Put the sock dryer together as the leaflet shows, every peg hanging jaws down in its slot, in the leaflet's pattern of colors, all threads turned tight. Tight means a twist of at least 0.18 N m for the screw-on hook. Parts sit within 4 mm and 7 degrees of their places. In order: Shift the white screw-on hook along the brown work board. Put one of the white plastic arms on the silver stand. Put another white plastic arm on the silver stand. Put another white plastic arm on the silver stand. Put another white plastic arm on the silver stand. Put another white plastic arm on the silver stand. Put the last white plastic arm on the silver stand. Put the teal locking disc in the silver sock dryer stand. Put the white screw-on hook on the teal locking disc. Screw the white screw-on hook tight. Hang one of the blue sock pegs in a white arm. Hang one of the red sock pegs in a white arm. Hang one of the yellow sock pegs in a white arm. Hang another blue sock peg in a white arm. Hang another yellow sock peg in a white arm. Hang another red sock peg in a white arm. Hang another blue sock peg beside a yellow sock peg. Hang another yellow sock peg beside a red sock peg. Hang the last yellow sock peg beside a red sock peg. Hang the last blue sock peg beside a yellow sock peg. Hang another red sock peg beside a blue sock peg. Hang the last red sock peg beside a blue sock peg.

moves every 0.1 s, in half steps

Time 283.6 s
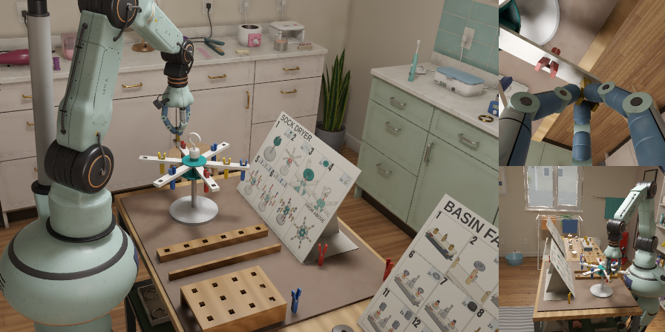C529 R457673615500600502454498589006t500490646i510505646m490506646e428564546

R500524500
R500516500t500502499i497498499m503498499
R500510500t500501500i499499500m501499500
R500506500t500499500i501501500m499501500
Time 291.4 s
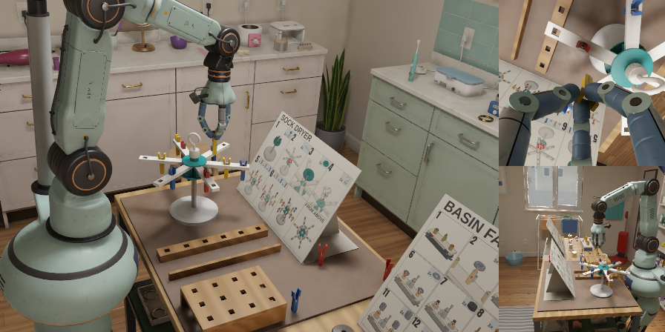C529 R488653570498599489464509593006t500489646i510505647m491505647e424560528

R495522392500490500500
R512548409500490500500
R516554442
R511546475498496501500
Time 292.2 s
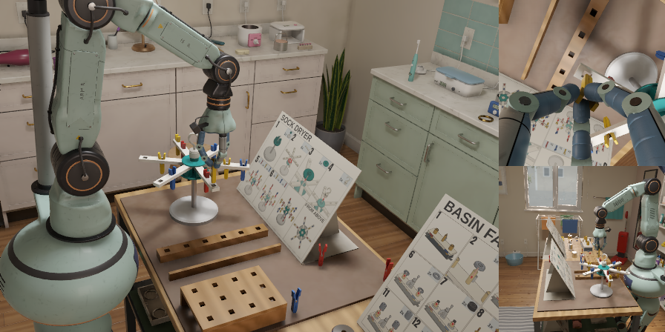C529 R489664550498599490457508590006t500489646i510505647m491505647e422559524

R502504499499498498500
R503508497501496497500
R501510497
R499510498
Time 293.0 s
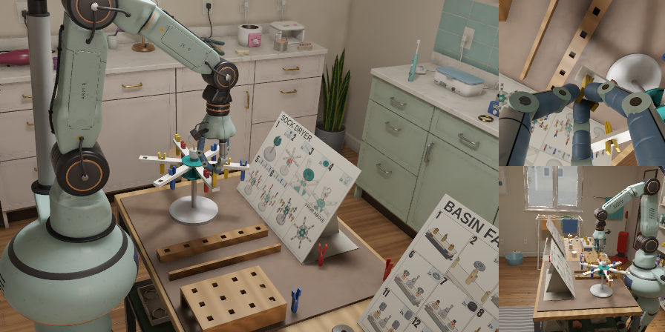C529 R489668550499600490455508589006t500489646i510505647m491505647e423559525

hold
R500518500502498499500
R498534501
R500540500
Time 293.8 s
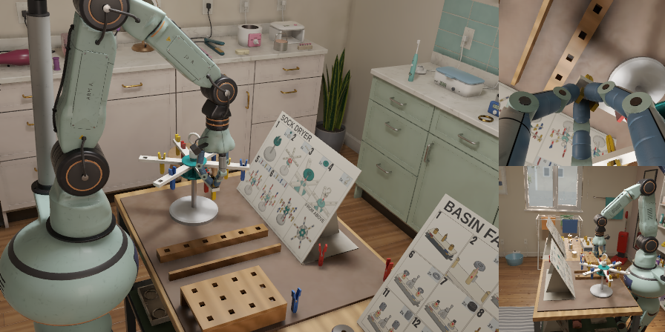C529 R489678550499600491454508589007t500489646i510505647m491505647e428560527

R500506500t500499500i501501500m499501500
Rt500497500i503502500m497502500
Rt500495500i504503500m496503500
Rm496502500
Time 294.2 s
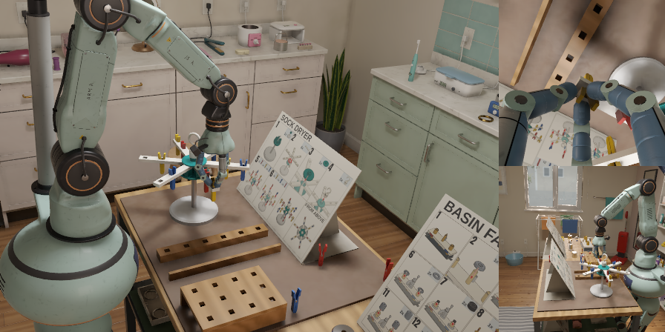C529 R489678550499600491454508589014t500485647i514508647m487507647e428560527

Rm497502500
R500498500t500498500i502501500m497502500
R500482500t500498500m498501499
R503466497500504500500
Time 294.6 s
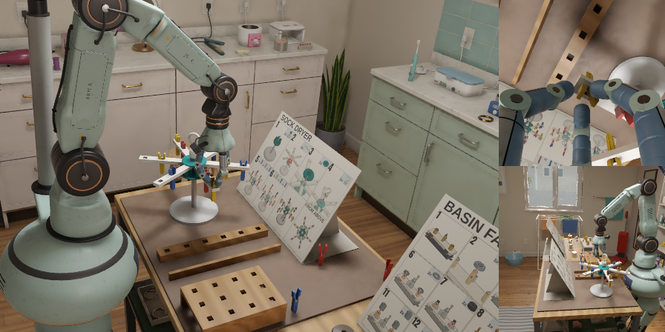C529 R489676550499600491455508589020t500482647i516509647m484509647e427560527

R516470477502518499500
R534486454501538497500
R555502432500562496500
R567512415501580493500
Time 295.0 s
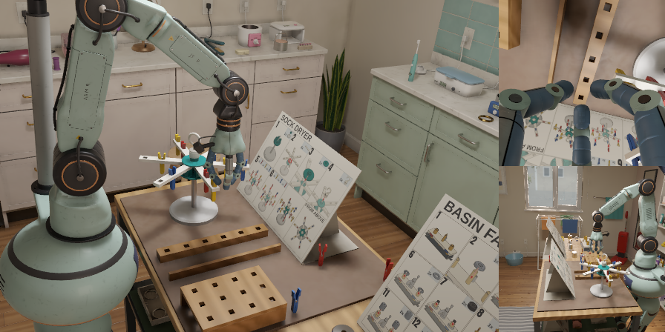C529 R498673539499600493489507599021t500482647i516509647m484509646e429560525

R569516414501586493500
R565518416501590493500
R561520422501590493500
R559522425499588494500
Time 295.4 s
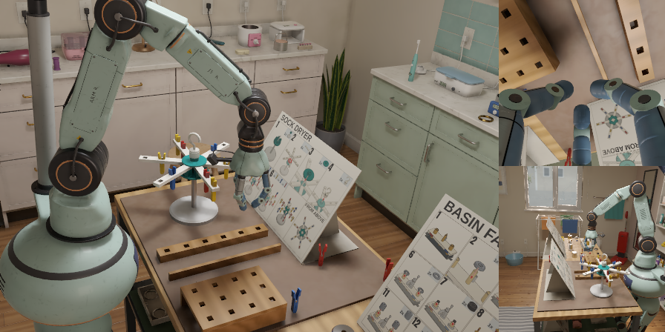C529 R510677523499600495547505588021t500482647i516509647m484509646e440563523

R557528426500590496500
R558534428502590495500
R557538431502588495500
R556540429500590496500
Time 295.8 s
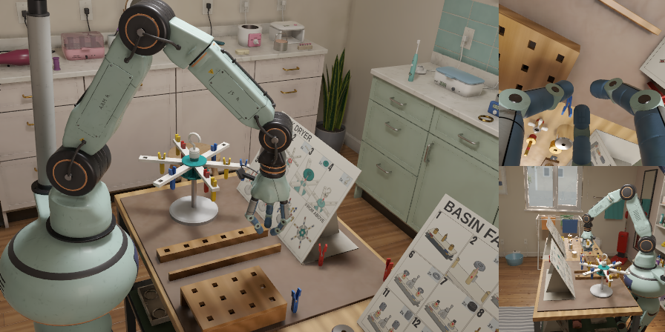C529 R524685505499600497595502531021t500482647i516509647m484509646e454569518

R557540426500590496500
R560542425501588497500
R560544425501582497500
R559544427501576497500
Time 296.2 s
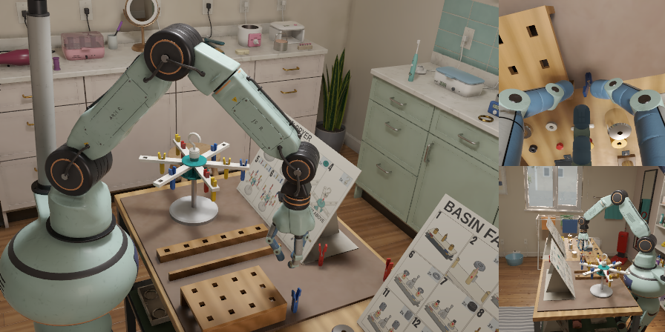C529 R537694488499600499594501467021t500482647i516509647m484509646e468579509

R543538445501556497500
R526532466501536497500
R511516486499518498500
hold
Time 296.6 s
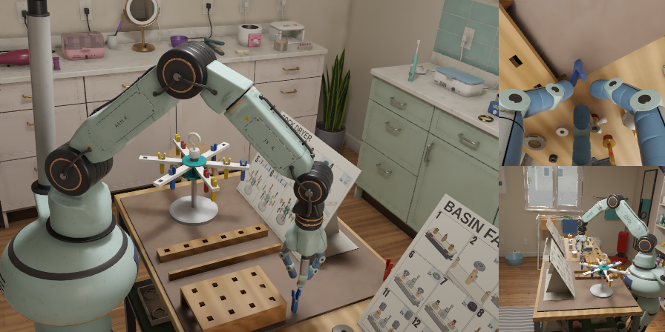C529 R542700482499600499583500445021t500482647i516509647m484509646e475586504

hold
R500500500
R500504500
R498524501502500499500
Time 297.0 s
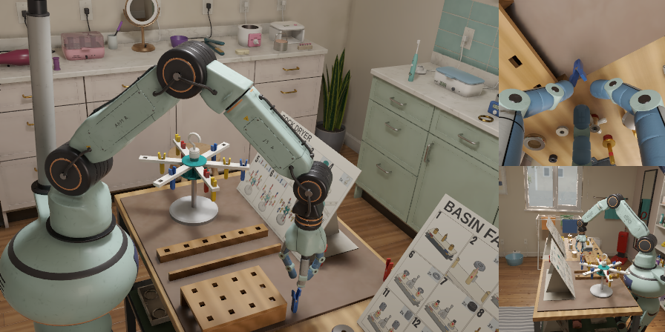C529 R542701482500600499584500445021t500482647i516509647m484509646e475586504

R499546503503502497500
R498552501
R500544500500500500500
R500526500
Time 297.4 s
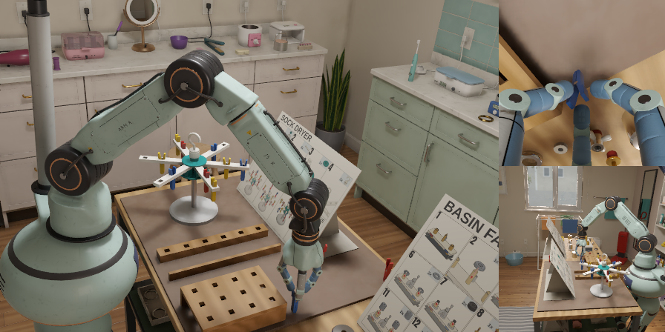C529 R542711482500600500583500444021t500482647i516509647m484509646e479590503

R500508500
hold
Rt500505500i495497499m504498500
hold
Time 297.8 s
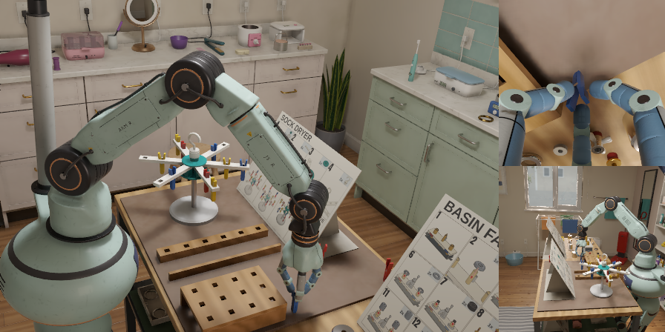C529 R542711482500600500583500444016t500484647i514508647m485508646e480591502

Rt500505500i495497500m504498500
Rt500505500i496498500m504498500
Rt500505500i496498500m504498500
Rt500505500i495497500m504497500
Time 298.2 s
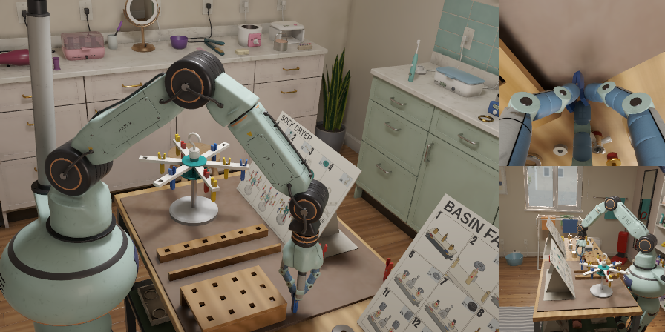C529 R542711482501600500583500444008t500489647i510506647m489507647e480591503

Rt500502499i498499499m502498499
Rt500504498i495497497m504497497
Rt500504497
Ri496497497
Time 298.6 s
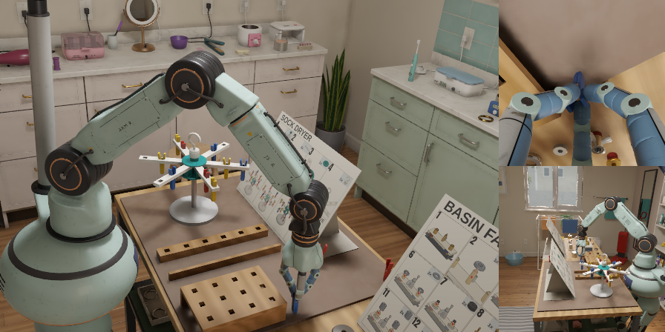C529 R542711482501600500583500444006t500489647i509505647m489506647e480591503

Rt500503498
hold
hold
R498476501500496500500
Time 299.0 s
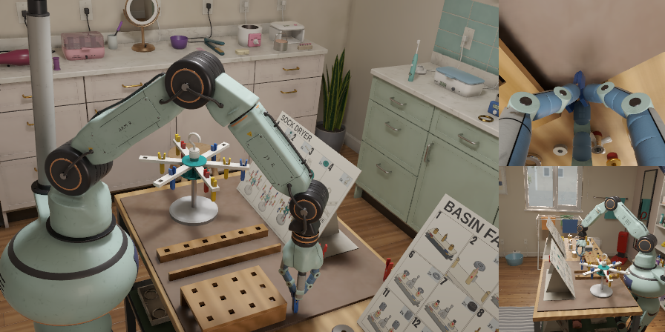C529 R542711482500600500583500445006t500489647i509505646m489506646e480591503

R494450507500490500500
R478430523500478500500
R459426545500466500500
R439438565500456500500
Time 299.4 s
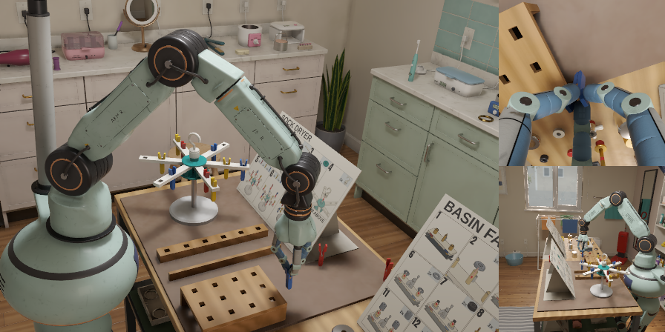C529 R536696489501600500593499462006t500489647i509505646m489506646e471581507

R425452578500450500500
R418460585500446500500
R416464586500444500500
R414462587500440500500
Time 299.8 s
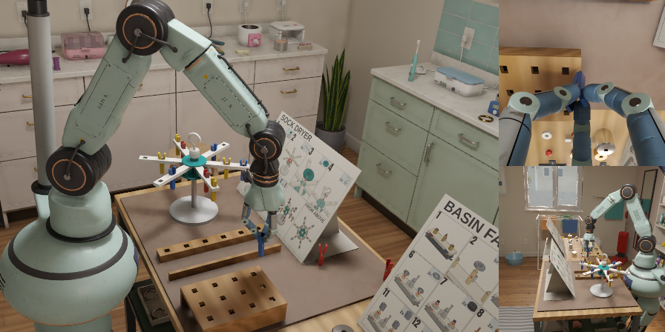C529 R520688505502600500600498497006t500489647i509505646m490506646e453569516

R413460585500438500500
R415458584500436500500
R417454583499436503500
R416450582499434503500
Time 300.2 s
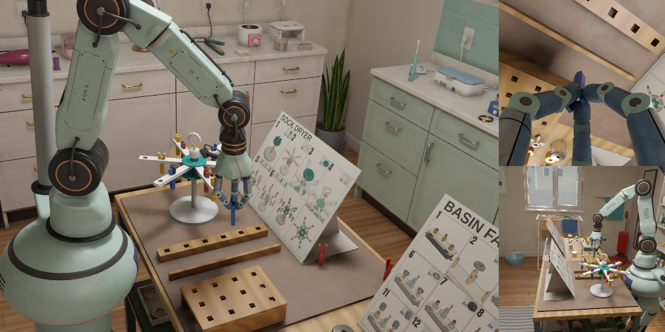C529 R499677526503600500587498549006t500489647i509505646m490506646e432561522

R417450579501434502500
R415450580500434500500
R416452582500434500500
R416452582501434502500
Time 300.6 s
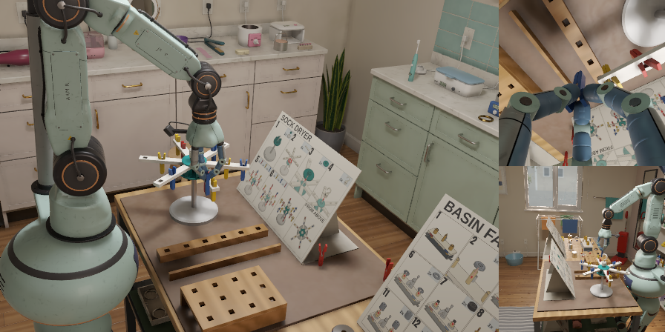C529 R481666543504600500552498585006t500489647i509505646m490506646e410558520

R413454581499436503500
R413460581499438503500
R412464583501438502500
R409470585501440502500i497498498
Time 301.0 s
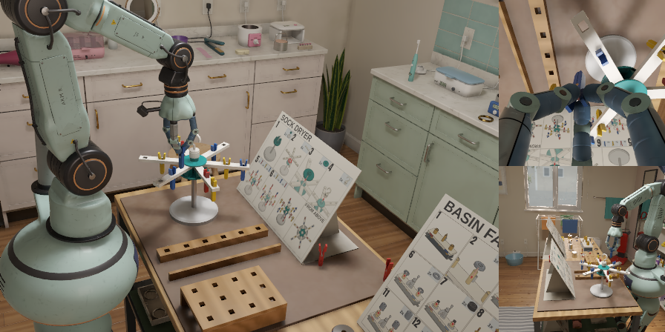C529 R464658559504600500513500599006t500489647i509505646m490506646e401559509

R409476585499442503500
R408488588499444503500
R409500585501448502500
R418516576501456502500
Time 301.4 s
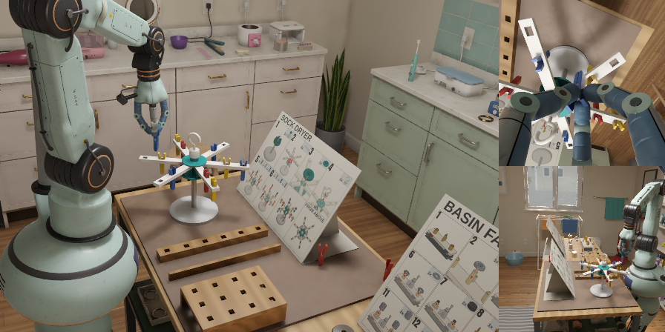C529 R442656579505600500468502595006t500489647i509505646m490506646e408559504

R430532564501462502500
R457540541501474502500
R482540519501486502500
R495526504
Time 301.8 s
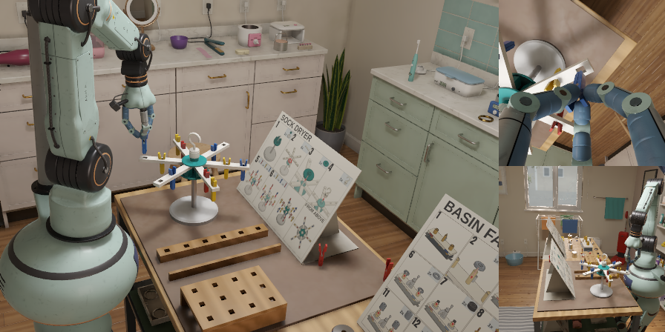C529 R434664586505600500452503588006t500489647i509505646m490506646e414558512

hold
R500500500501500502500
hold
hold
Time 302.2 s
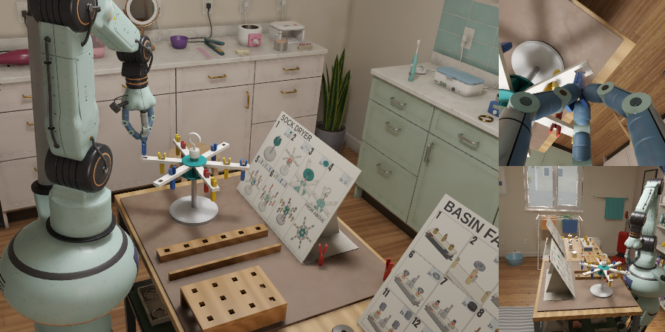C529 R434664586504600500452502588006t500489647i509505646m490506646e414558513

R499504503499498498500
R499508503498498496500
R501510502498498496500
R500510500t500504498i498497499m503497498
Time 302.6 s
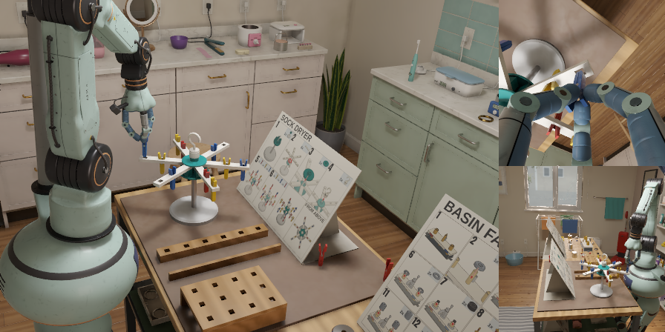C529 R434666587506600499451504587006t500489647i509505646m490506646e414558514

R500512500
R500514500
hold
R500502500
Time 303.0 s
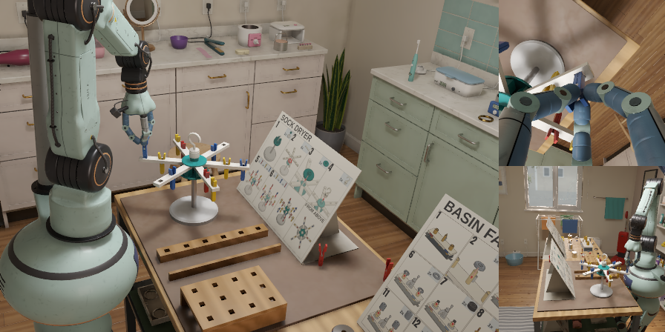C529 R434668587506600499451504587006t500489647i510505647m490506646e415558516

hold
hold
hold
R502516499
R501534497501502497500
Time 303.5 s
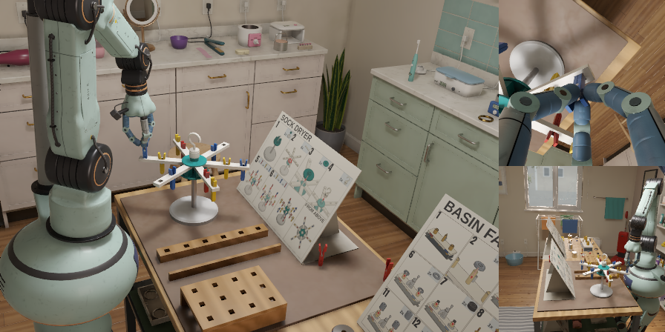C529 R435671586506600499451504587006t500489647i510505646m490506646e415558516

R500540500
R500536500500500500500
R500526500
R500518500t500503499i497498499m502498499
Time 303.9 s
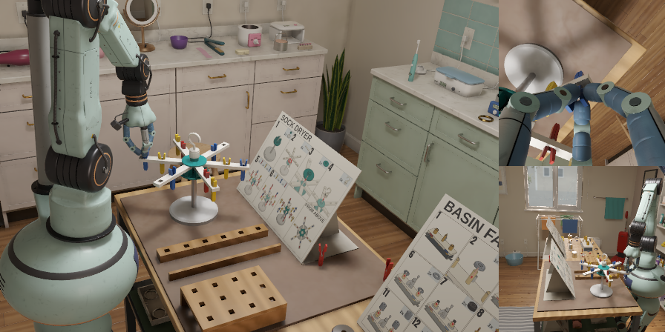C529 R434678587507600499452504587006t500489647i510505647m490506646e416558522

R500510500t500501500i499499500m501499500
R502506499t500499500i501501500m499501500
Rt500497500i503502500m497502500
R500500500t500495500i504502500m496502500
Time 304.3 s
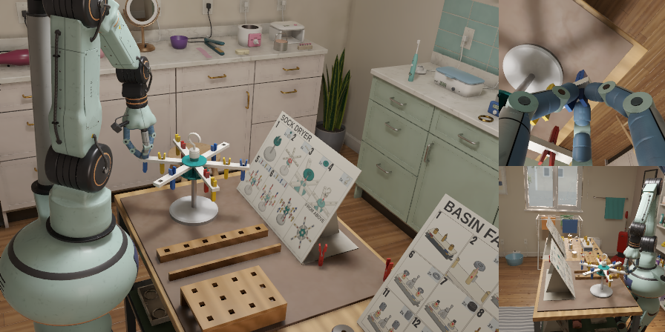C529 R435679586507600500452504587011t500487647i511506647m488507646e417558523

Rt500496500i504502500
Rm499501500
R500496500t500499500i502501500m499500500
R500478500i501501500
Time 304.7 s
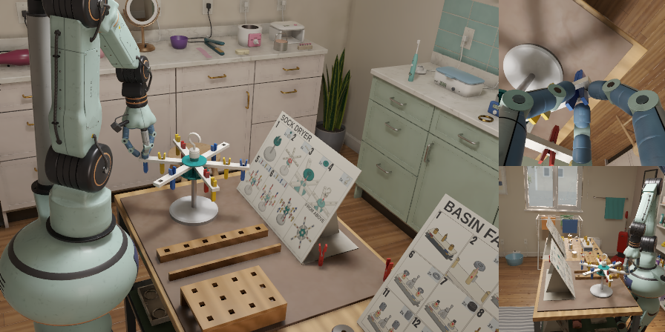C529 R435678586507600499452504587017t500484647i514508647m486508647e417558523

R500460500
R499456498
R499460498
R500476500
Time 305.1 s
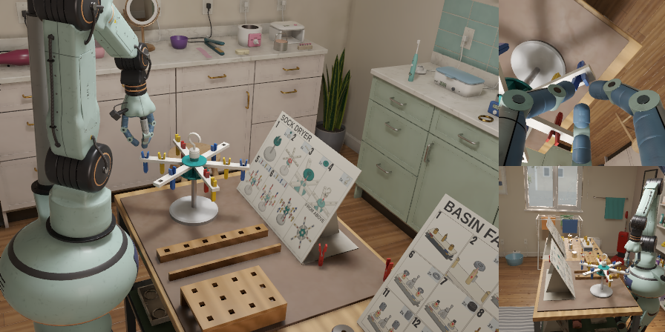C529 R435669586507600500452504587018t500483647i515508647m485508647e415558516

hold
hold
hold
B500497500
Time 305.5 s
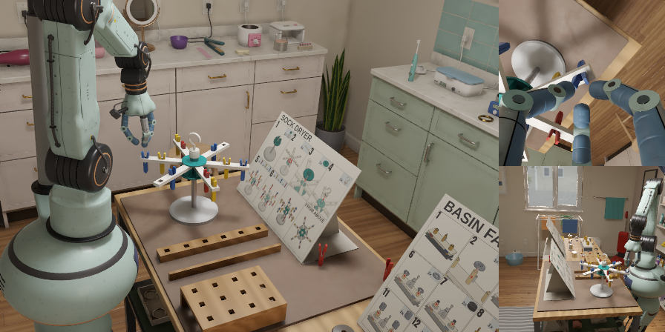C529 R435669586507600500452504587018t500483647i515508647m485508647e415558515

B500493500
B500487500
B500482500
B500477500
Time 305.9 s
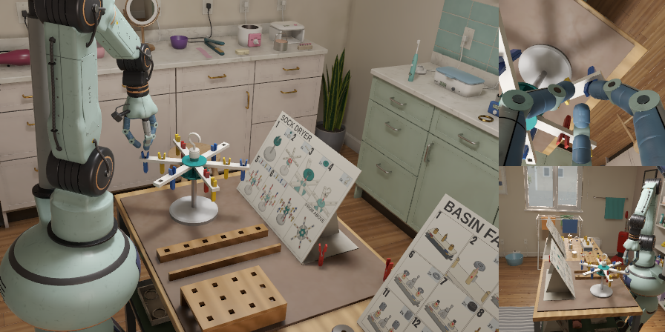C529 R437669581507600499452504587018t500483647i515508647m485508647e417558511

B500474500
R500500500 B499470500
B499468500
B500466500
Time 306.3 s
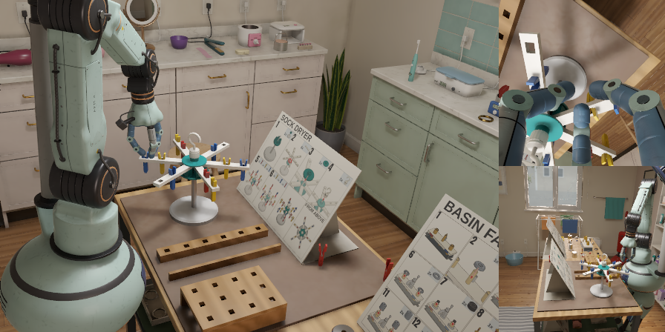C529 R443669569507600500452504587018t500483647i515508647m485508647e423558499

B500465501
B500464501
B500464500
B500466500
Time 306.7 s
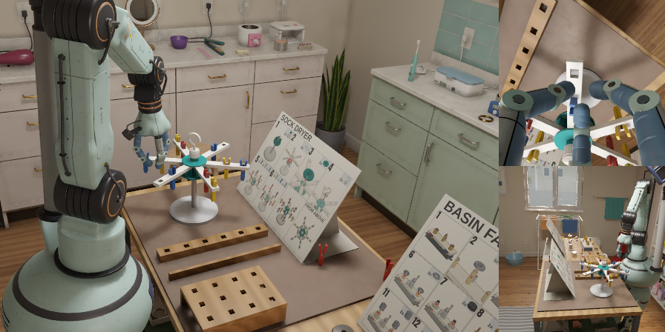C529 R450669554507600500451504587018t500483647i515508647m485508647e430558485

B500468500
B499470500
B499473500
B500477500
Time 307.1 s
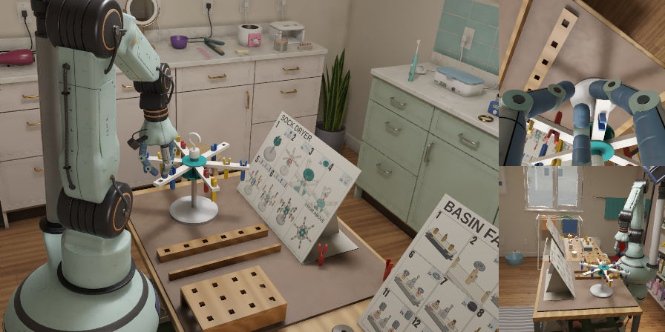C529 R455669542507600500451504587018t500483647i515508647m485508647e435558473

B500481500
B500486500
B500491500
hold
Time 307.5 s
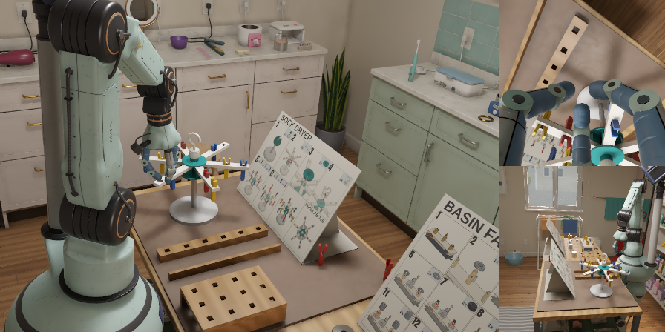C529 R458669538507600500451504587018t500483647i515508647m485508647e438558467

hold
hold
R524504496t500498500i501501500m499501500
R556508488
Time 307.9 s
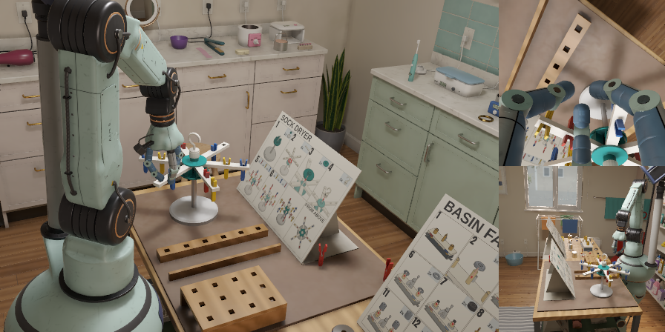C529 R461669537507600499451504587019t500482647i515509647m485509647e438558467

R589514484503502501500
R613520482
R623522480502502499500
R625524476502504499500
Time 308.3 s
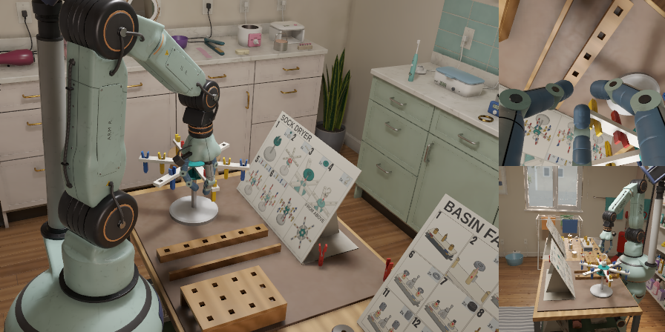C529 R486674533505600501453501588021t500481647i516509647m484509647e441559475

R625526476
R627526476501504497500
R630526477503504497500
R628526477504502498500
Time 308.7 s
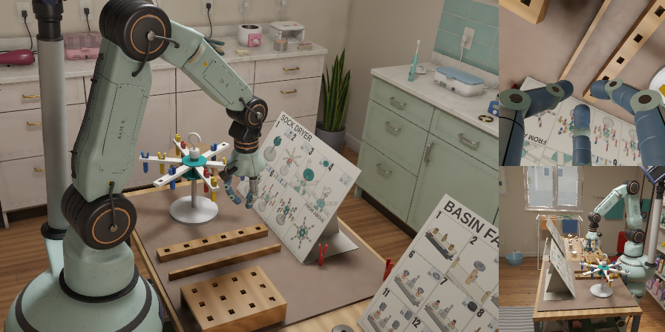C529 R513679528504600503455499589021t500481647i516509647m484509647e454561484

R627526476502502499500
R627524476502504499500
R627524476502504499500
R627524476502504499500
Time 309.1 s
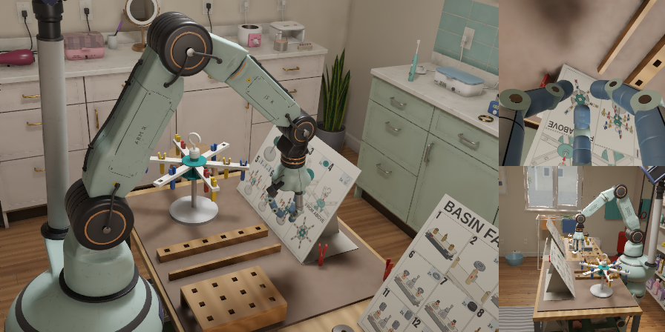C529 R540685523502600505457497590021t500481647i516509647m484509647e473569490

R627524476
R628524477504502498500
R628524477504504498500
R627526476502504499500
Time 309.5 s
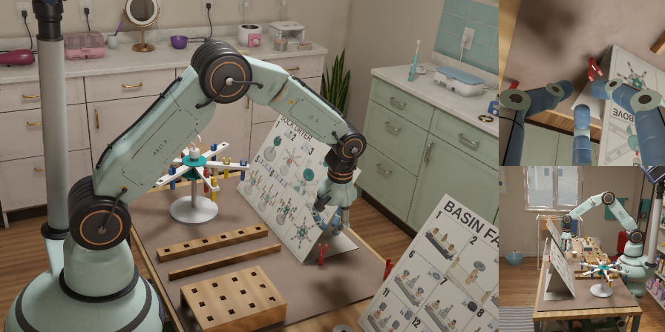C529 R565689518502600507459495591021t500481647i516509647m484509647e493582491

R626526478502502499500
R626528478502502499500
R622528478502502499500
R610530481
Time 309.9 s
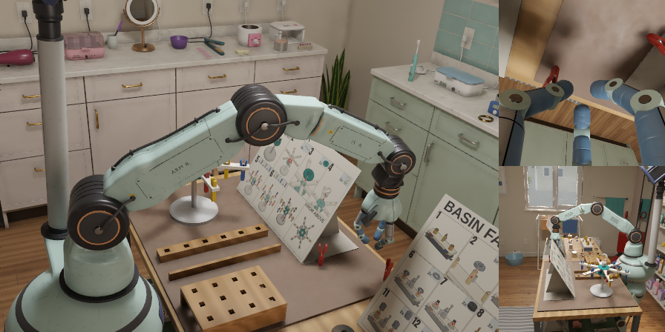C529 R594696513500600508461493592021t500481647i516509647m484509647e511603490

R586528486501502497500
R555524491
R526512495501502497500
hold
